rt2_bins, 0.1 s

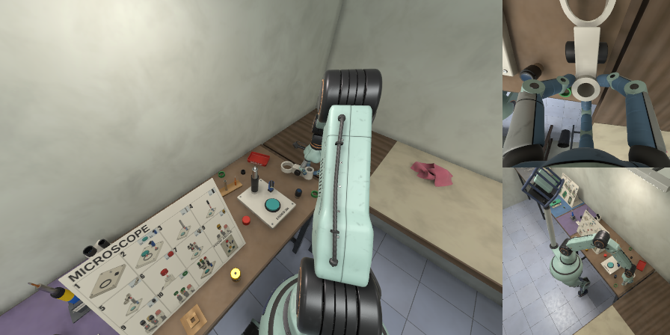R 279 -478 885, 0 -2 -100, -28 -96 1, 35, tips 0 -27 145, 22 13 145, -21 13 144. Base. Camera 29 153 1543, 50 -49 -72, -70 -71 0

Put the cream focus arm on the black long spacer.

0 130 132 133 128 128 143 219 128 128 128 128 128 128 128 128 128 128 128 128
